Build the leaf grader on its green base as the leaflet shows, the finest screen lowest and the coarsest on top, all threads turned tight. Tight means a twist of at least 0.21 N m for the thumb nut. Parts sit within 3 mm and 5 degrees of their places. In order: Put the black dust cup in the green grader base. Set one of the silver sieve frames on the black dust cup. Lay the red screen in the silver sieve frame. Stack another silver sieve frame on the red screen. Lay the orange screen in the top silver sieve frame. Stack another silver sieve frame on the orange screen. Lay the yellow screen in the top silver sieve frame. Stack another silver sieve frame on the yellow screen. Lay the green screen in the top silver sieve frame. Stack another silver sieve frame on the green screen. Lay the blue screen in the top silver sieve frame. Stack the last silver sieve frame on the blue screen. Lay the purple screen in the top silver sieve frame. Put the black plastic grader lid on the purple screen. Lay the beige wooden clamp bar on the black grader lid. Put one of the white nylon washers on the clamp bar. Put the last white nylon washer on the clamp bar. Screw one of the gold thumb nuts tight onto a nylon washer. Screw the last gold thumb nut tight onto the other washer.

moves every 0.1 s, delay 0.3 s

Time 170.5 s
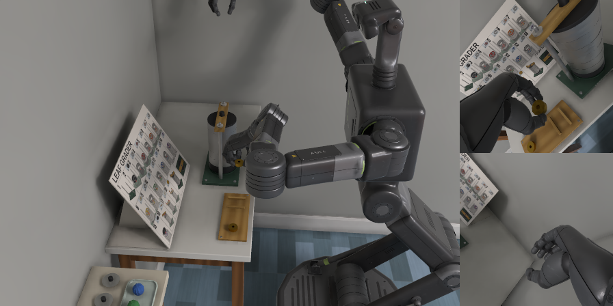C537 R495663695500600500403500478027t515526624i521568626m504568625r488568621l472570609e586645684 L508740572500600500595500467022t515472624i523435625m506436625r490459558l479459552e521684485

L494466548
L490471549
L486476551t501486496i500507498
L482482552m500506498
L479489553e513497554
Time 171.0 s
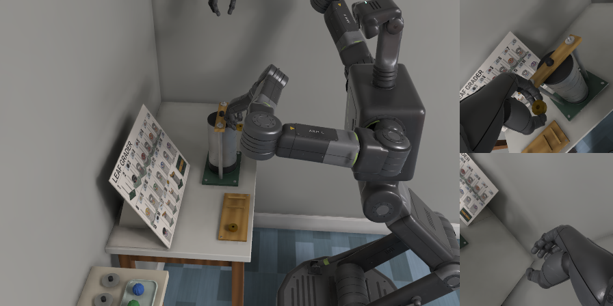C537 R495663695500600500403500478027t515526624i521568626m504568625r488568621l472570609e586645684 L508721595500600499595500467022t515472624i523435625m506436625r490458556l478458551e520673508

L478498553i499507498e517500555
L481504545
L486507532
L491506517
hold
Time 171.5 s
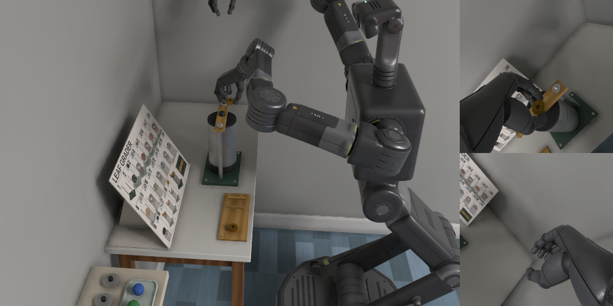C537 R495663695500600500403500478027t515526624i521568626m504568625r488568621l472570609e586645684 L499714623501600499595499467022t515472624i524435625m506436625r490457556l478458551e525670535

hold
L501499498
hold
L501499500
L500501501t502487497
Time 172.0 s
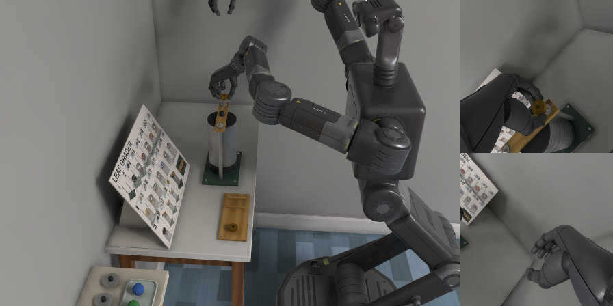C537 R495663695500600500402500478027t515526624i521568626m504568625r488568621l472570609e586645684 L495716632500600499595500467022t515472624i524435625m506436625r490457556l478458551e529673544

L500503501
L500504500
L500504499
L501504498
L501504498t501488497i499506498m500504498
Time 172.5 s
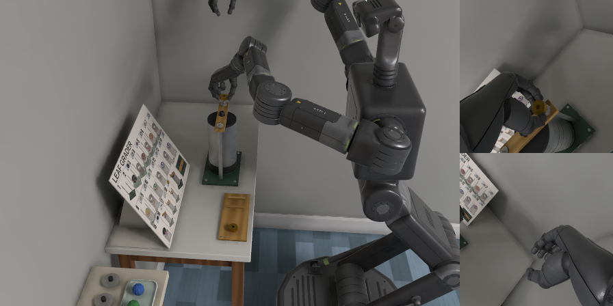C537 R495663695500600500403500478027t515526624i521568626m504568625r488568621l472570609e586645684 L495717633500600500594500467022t515472624i524435625m506436625r490457556l478458551e529673545

L501503498t501489497
L501502499500503500500
L501500499500522500500t501488497
L501499499500543499500t501486496m500505498
L501499499501552499500i499507498e487508473
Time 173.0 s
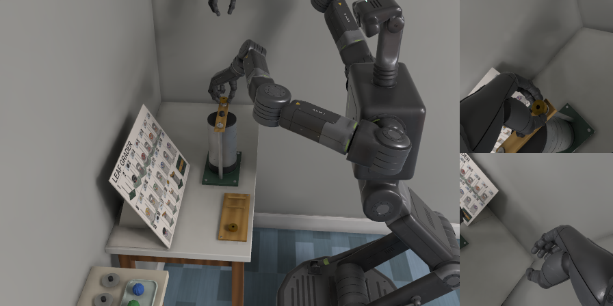C537 R495663695500600500403500478027t515526624i521568626m504568625r488568621l472570609e586645684 L495720633500600500594500467022t515472624i524435625m506435625r490457556l478458551e529675545

L502500499501550500500e493498481
L502499499501538501500
L502498500501520501500
hold
L502499499
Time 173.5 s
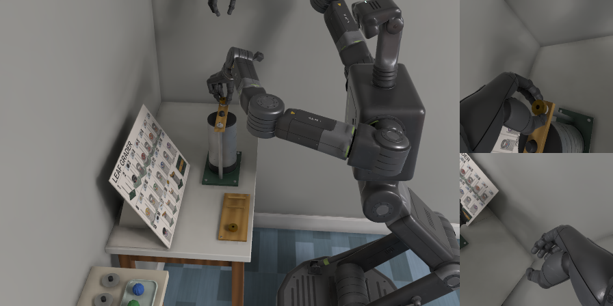C537 R494663695500600500403500478027t515526624i521568626m504568625r488568621l472570609e586645684 L494720633500600500556500417022t516471624i524435625m506435625r490457556l478458551e524677535

hold
Lt501489497i499505499m500504499
Lt500496500i500502500m500501500
L501498500499500500500t500501500i500499500m500499500
L500499501t500501500i500499500m500499500
L499500503t500502500i500498500m500498500
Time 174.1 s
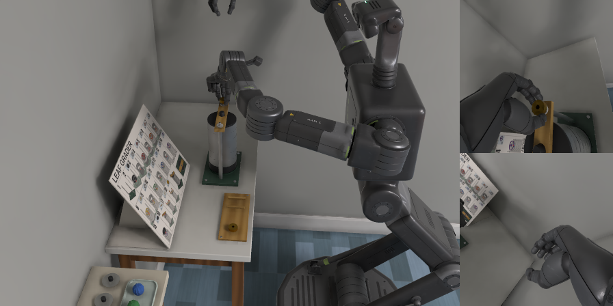C537 R495663695500600500403500478027t515526624i521568626m504568625r488568621l472570609e586645684 L494720633500600501541501409022t515472624i524435625m506435625r490457556l478458551e524678534

L497500506t500501500i500497500m500497500
L494499509t500504499i500494500m500494500r500501501l500501501
L489499507t501508499i500488500m500488500r501503503l500502504
L485500505t500505498i500490500r500502506l500501503
L484500507t500501499r500501504l501501506
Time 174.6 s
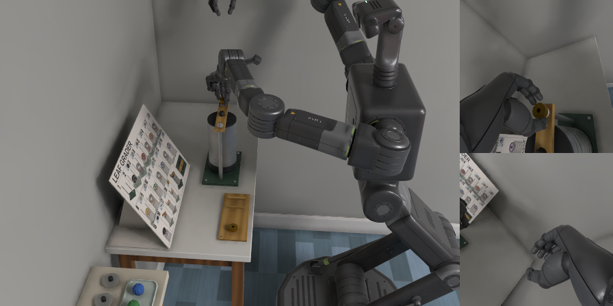C537 R495663695500600500403500478027t515526624i521568626m504568625r488568621l472570609e586645684 L494720635500600500541500409033t515481625i524432625m506433625r490457556l478458551e525678537

L488499511t499497499m500497500r500500503e513498524
L496498513t500494500r500500502l501501504e514491523
L501498509t501492500r500500502l500500502e510491514
Lt503492500r500500502
L503498501t505491501r500500502l500500501
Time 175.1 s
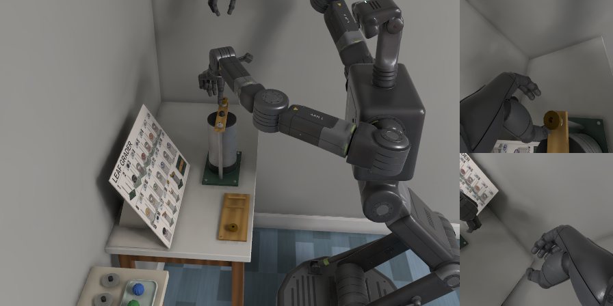C537 R494663695500600500403500478027t515526624i521568626m504568625r488568621l472570609e586645684 L487720639500600500541499409056t513492623i524421625m506421625r490460562l479460558e529679545

L503498500t506493501r500500502
Lt507494501r500500502
hold
Lt507497500
Lt507499500
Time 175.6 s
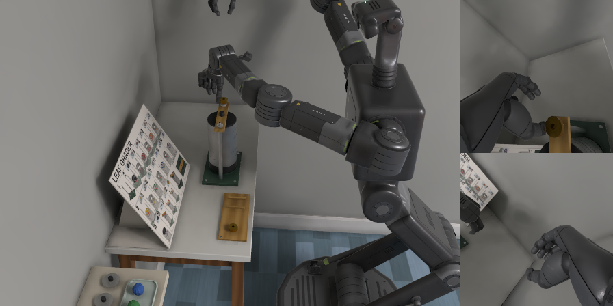C537 R495663695500600500403500478027t515526624i521568626m504568625r488568621l472570609e586645684 L487720641500600500540500409049t512484624i524421625m506421625r490460565l478461559e531677549

hold
Lt507501500
Lt507502501
Lt507503501
Lt507504501
